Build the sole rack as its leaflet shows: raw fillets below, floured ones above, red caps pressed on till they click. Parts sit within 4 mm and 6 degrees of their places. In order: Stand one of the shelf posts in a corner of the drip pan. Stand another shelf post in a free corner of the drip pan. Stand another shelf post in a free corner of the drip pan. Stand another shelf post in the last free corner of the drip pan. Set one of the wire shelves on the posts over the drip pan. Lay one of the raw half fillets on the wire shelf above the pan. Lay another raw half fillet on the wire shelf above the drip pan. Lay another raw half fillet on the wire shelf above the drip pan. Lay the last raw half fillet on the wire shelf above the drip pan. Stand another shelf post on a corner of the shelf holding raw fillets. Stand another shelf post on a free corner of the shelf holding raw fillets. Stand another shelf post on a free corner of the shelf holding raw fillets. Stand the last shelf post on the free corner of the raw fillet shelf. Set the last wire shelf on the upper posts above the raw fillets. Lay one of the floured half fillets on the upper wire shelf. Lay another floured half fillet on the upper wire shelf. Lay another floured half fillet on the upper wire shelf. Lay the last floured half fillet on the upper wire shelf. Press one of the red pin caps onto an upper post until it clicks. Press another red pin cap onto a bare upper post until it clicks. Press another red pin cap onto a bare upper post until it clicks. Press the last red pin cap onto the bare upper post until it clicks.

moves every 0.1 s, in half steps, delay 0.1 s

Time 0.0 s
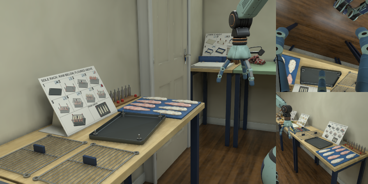C513 R606562561500600501437500422142t500418647i571541647m429541647e617459484

hold
B501499501
B502497502
B504494505
B506491507
B508488510
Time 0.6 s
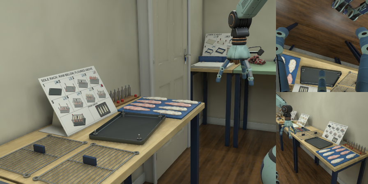C513 R606562562500600501437501422142t500418647i571541647m429541647e617459485

B509486512
B511483514
B513480517
B515478519
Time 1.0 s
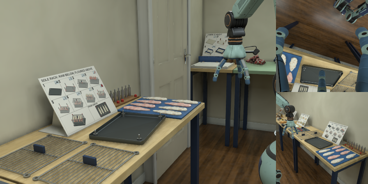C513 R603562569500600501440501420142t500418647i571541647m429541647e617459492

B517476521
B518474522
B519471524
B521469526
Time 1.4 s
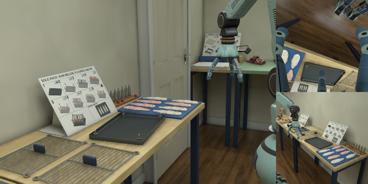C513 R599562580500600501445501416142t500418647i571541647m429541647e617459504

B522467528
B523466529
B524465529
B525464530
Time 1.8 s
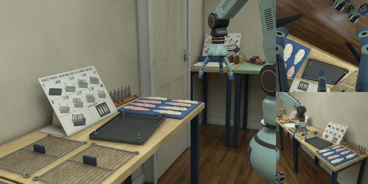C513 R591562595500600501453501412142t500418647i571541647m429541647e616459521

B526463532
B526463532
B527462532
B527461533
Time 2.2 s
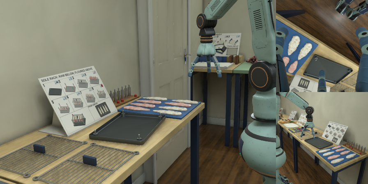C513 R581562611500600501461501408142t500418647i571541647m429541647e613459540

B527461534
B527461533
B527461533
B526462532
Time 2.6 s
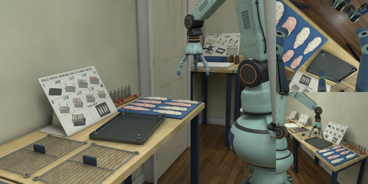C513 R569562627500600501471501404142t500418647i571541647m429541647e608459559

B525463531
B525464530
B524465530
B523467529
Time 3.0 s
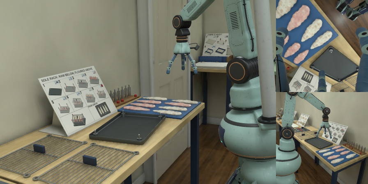C513 R556562641500600501480501402142t500418647i571541647m429541647e601459577

B522468528
B521469526
B520471524
B518473523
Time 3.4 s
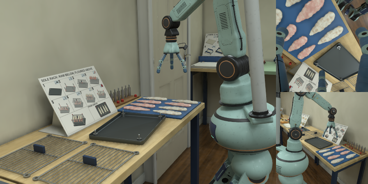C513 R543562652500600501488501401142t500418647i571541647m429541647e594459592

B516476521
B515478518
B514480516
B512483514
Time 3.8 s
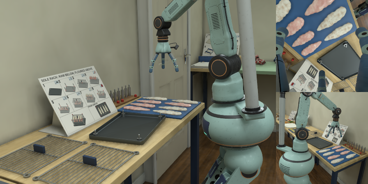C513 R533562659500600501495500400142t500418647i571541647m429541647e587459603

B509486512
B507489510
B506491508
B504494505
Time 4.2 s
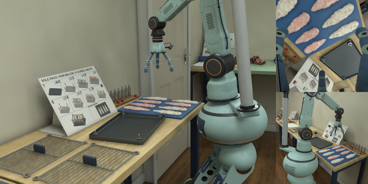C513 R527562664500600500498500400142t500418647i571541647m429541647e583459609

hold
hold
hold
hold
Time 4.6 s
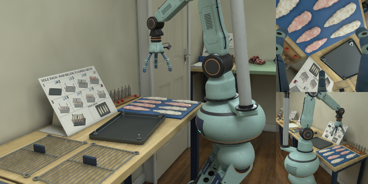C513 R525562665500600500499500400142t500418647i571541647m429541647e582459611

hold
R481502508500508500500t500507500i494497500m506497500
R459506514500516500500t500512500i490494500m510494500
R430518524500526500500t500511500i490494500m510494500
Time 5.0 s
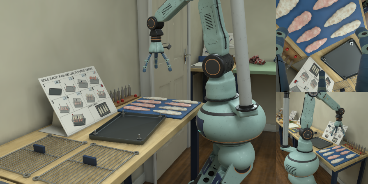C513 R524562665500600501497501400142t500420647i570540647m430540647e581459612

R409530534500536500500t500509499i491495499m509495499
R397538539500540500500t500506500i491495500m509495500
R393540538500542502500t500505500i490495500m510495500
R393542538500544502500t500505500i490494500m510494500
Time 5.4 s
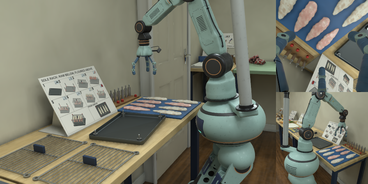C513 R506568672501600500473500404116t500433647i557533647m443533647e566464623

R395544539500542502500t500507500i490494500m510494500
R393544540500542502500t500508500i490494500m510494500
R393544540502542502500t500508500i490494500m510494500
R393546538502542502500t500508500i490494500m510494500
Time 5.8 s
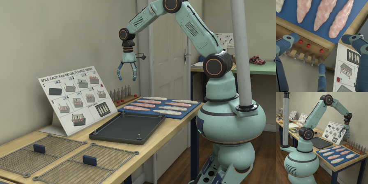C513 R483578680501600500444500417093t500441647i545526647m455526647e547477635

R393546538500542502500t500508500i490494500m510494500
R395544539500542502500t500509500i489494500m511494500
R403542537502538502500t500511500i489494500m511494500
R428532526502528502500t500512500i489494500m511494500
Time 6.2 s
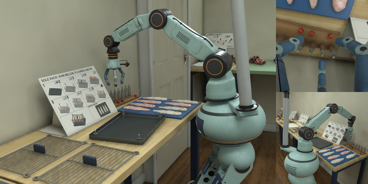C513 R460587688501600499421501439068t500451647i533519647m467519647e530497644

R453520516500518504500t500512500i495497500m505497500
R477508508500510504500t500512500i495497500m505497500
Rt500513500
Rt500503499i494496498m506496498
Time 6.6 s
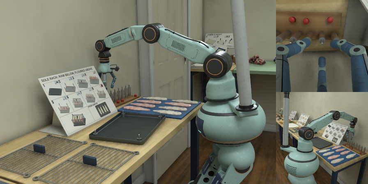C513 R449592692500600500412500452044t500466647i524514647m476514647e522512648

Rt500512495i483490492m517490492
R500504502t500504499i495497498m505497498
R500520500t500512497i489494495m511494495
R500538500t500498503i509505504m491505504
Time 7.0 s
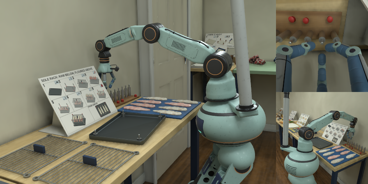C513 R449593692500600500412500452018t500477644i512507642m488507642e523512648

R500550500
R500554500t500495502i507504504m493504504
R500548500t500502500i497498500m503498500
R500536500t500501500i501500500m499500500
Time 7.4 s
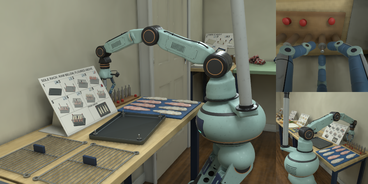C513 R449603692500600500412500452030t500476647i519511646m481511646e521515649

R500518500t500507498i493496497m507496497
Rt500500501i502501501m498501501
hold
Rt500503501i499500502m501500502
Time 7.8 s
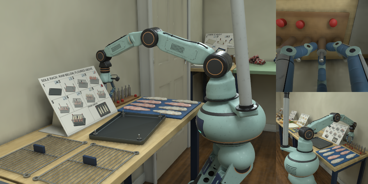C513 R449607692500600500412500452021t500480646i516509645m485509645e520517649

Rt500505500
Rt500506500i496498500m504498500
Rt500505500i495497500m505497500
Rt500501500i499499500m503498500
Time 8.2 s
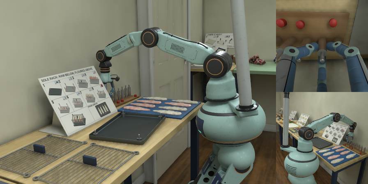C513 R449607692500600500412500452019t500483647i516509647m485509647e520517649

Rt500505497i493495496m506496496
R500502500t500510495i487492492m511494493
Rt500512494i485491491m513493492
hold
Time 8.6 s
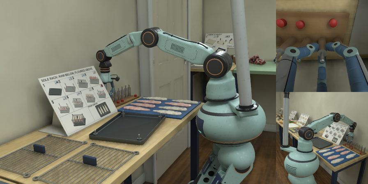C513 R449607692500600500412500452015t500484647i514508647m487507646e520517649

hold
R500472500
R502442498
R505410491
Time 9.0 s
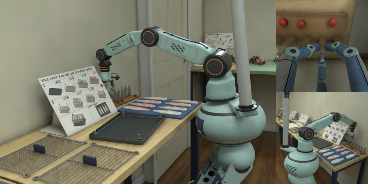C513 R449604692500600500412500452014t500485646i514508646m487507646e521516649

R510394481
R521394460t500512494i485491491m513493492
R533408437t500513493i483489490m515492491
R542438412t500511494i485490491m513493492
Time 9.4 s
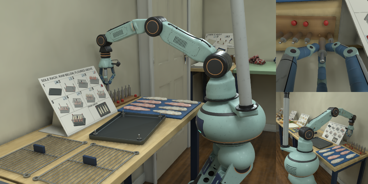C513 R452582686499600500412499452014t500485646i514508646m488507646e526503644

R545466394t500513494i484489490m515492492
R532490383t500514492i482488488m517491490
R515504380t500515492i481488487m517491489
R503514375
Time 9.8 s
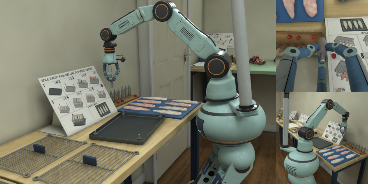C513 R460576662499600500412499452014t500485646i514508646m488507645e536485631

R495516378
R491518380
R489518380
R487520379
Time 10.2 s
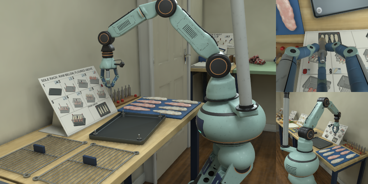C513 R459579636499600501412500452014t500485646i514508646m488507645e537480620

R485520379
R483522381
R481522381
R479522381
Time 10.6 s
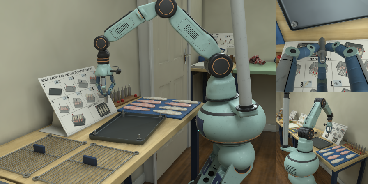C513 R455584609500600500412500452014t500485646i514508646m488507645e535481609

R479522381t500513494i484489490m514493492
R479524381t500514493i482488489m516492491
R480524383t500513493i483489490m514493492
R478522388t500515492i481488488m516492491
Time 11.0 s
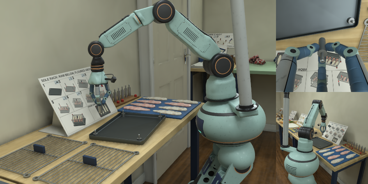C513 R451589583500600500412500452014t500485646i514508646m488507645e529487599

R479520395m517491490
R485516421
R491512449t500513494i483489490m514492493
R496506476t500511494i485490491m512494493
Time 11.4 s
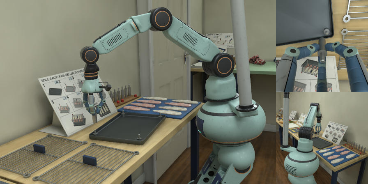C513 R447593563500600500412500452014t500485646i514508646m488507645e524495588

R497500492t500511495i486491492m511494494
hold
hold
R502518496
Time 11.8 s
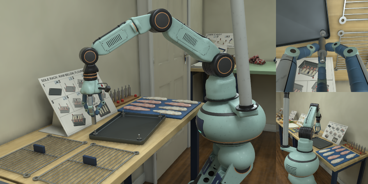C513 R447594560500600500412499452014t500485646i514508646m488507646e524497587

R505534491
R503532494
R500520498
R500516500
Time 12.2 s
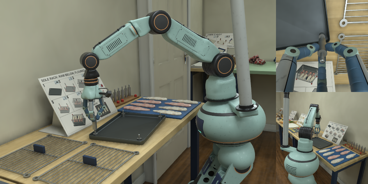C513 R447599559500600500412499452014t500485646i514508646m488507646e523499586

R500518500
R500522500
R500524500
hold
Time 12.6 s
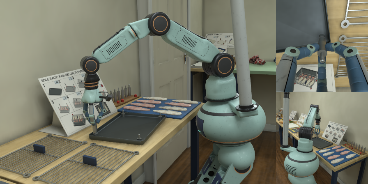C513 R447604559500600500412499452014t500485646i514508646m488507646e522500585

R500504500
hold
Rt501512494i485490491m512494494
Rt500510495i488492493m510495495
Rt500503499i496497498m503498499
Rt500499500i501501500m499501500
Rt500497500i503502500m497502500
Rt500495500i504502500m496502500
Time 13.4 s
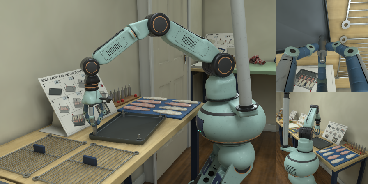C513 R448605559499600499412499452017t500483646i515509647m487508646e521501585

Rt500491500i507504500m492505500
Rt500493500i505503500
Rt500496500
Rm498501501
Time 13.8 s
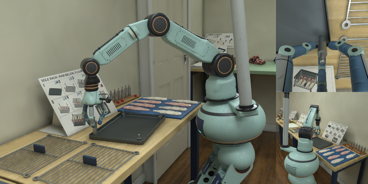C513 R448605559499600500412499452032t500475646i521512646m480512646e521501585

hold
R500496500
R500486500
R500470500
R500446500
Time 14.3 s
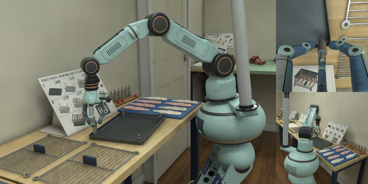C513 R447604559499600500412499452034t500475646i522512646m478512647e521500585

R505432508
R526432542500496500500
R549444582500492500500
R563454603498490500500
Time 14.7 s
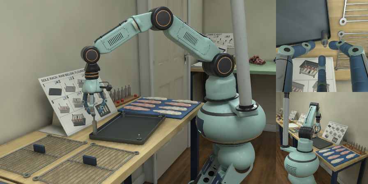C513 R449591563499600500413499451034t500475646i522513646m478512647e527493588

R568464604498490500500
R568468606498490500500
R568468606500490498500
R568470606500490498500
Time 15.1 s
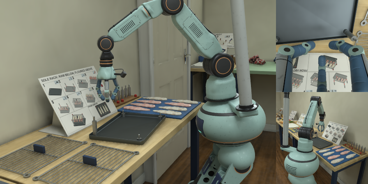C513 R463582585498600498417497445034t500475646i522513646m478512647e541477600

R568472608500490500500
R566472609498490500500
R564472609498490500500
R558474613500490500500
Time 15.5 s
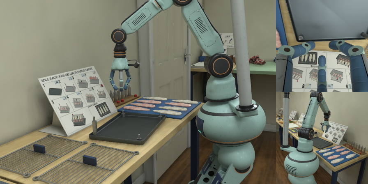C513 R478575609497600496421495439034t500475646i522513646m478512647e555467609

R551476616500488500500
R539478619500488500500
R527482624500488500500
R503490624498486500500
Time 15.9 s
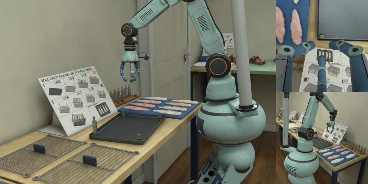C513 R488569634496600494427493432034t500475646i522513646m478512647e564464614

R479498624498484502500
R446510615500486502500
R420520597500488502500
R400530577500488502500
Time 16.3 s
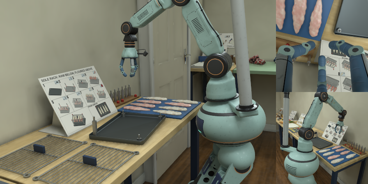C513 R484569660496600492434491425034t500475646i522513646m478512647e556469625

R389536562500488502500
R386542554500490504500
R390550550500490504500
R398562545500490504500
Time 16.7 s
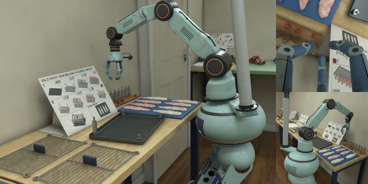C513 R462576675496599490441490420034t500475646i522513646m478512647e536487638

R411572540498490504500
R442566525498492504500
R471552511500494504500
R490528501
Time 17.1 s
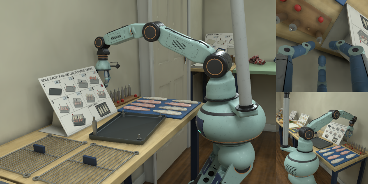C513 R445590683496599489447488416034t500475646i522513646m478512647e522511647

hold
R498502500500500502500
hold
R500504500
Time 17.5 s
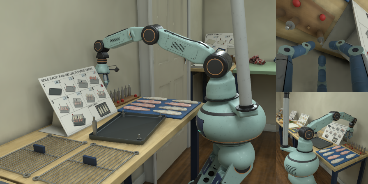C513 R443593683494599489448488415034t500475646i522513646m478512647e521513648

R500516498
R500530498
R500546500
R500554500t500501500m501499500
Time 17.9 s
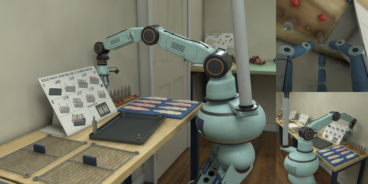C513 R443596683494599489448488415034t500475646i522513646m478512647e521514648

R500546500t500504499i495497498m506496498
R500534500t500503500i497498500m502499500
R500520500t500505498i493496497m508496497
R500508500t500500501i500500501m499501501
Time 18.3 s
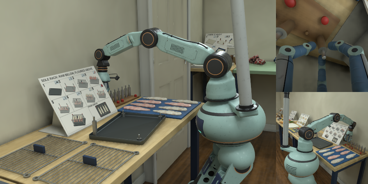C513 R443606683494599489449488415027t500478646i519511646m482510646e520518648

Rt500504498i495497498m506496497
Rt500503501i498499502m502499501
Rt500509501i493496501
Ri499499502
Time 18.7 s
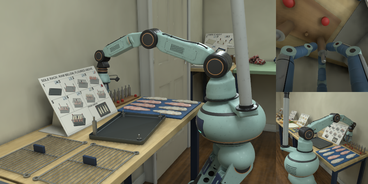C513 R443607683494599489448488415019t500481645i515509645m486508645e519519648

Rt500498500i502501500m503498501
Rt500504497i492495495m507495496
Rt500510494i484490490m514491491
Rm513493492
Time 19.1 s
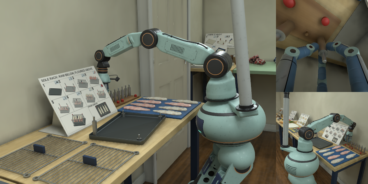C513 R443607683494599489448488415017t500483647i516509647m487507647e519519648

Ri485492492m512495493
hold
hold
R500472500
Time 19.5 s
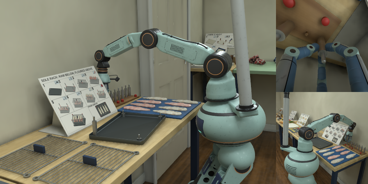C513 R443607683494599489448488415015t500485646i514508646m487507645e519519648

R508446497
R545446482
R585464466
R611478456t500511495i485491492m513495493
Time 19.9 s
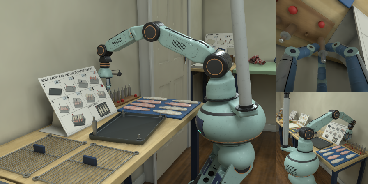C513 R449598681494599489448488415015t500485646i514508646m487507645e523509646

R618488451t500512494i483489491m515494492
R611496444t500514493i482488489m517493490
R602498431t500514492i480488487m518492489
R584498410
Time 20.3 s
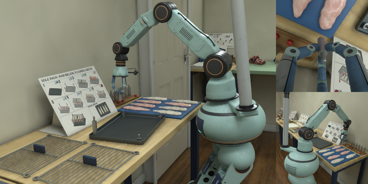C513 R474596669493599490448488415014t500485646i514508646m488507645e537486638

R565498394i480488488
R548498385
R538498380
R529498377
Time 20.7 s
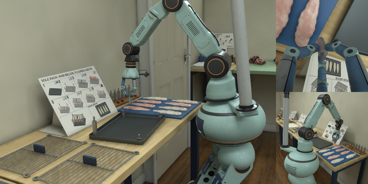C513 R487595646493599490448488415014t500485645i514508646m488507645e548474626

R523496377
R519496378
R515498376
R513498374
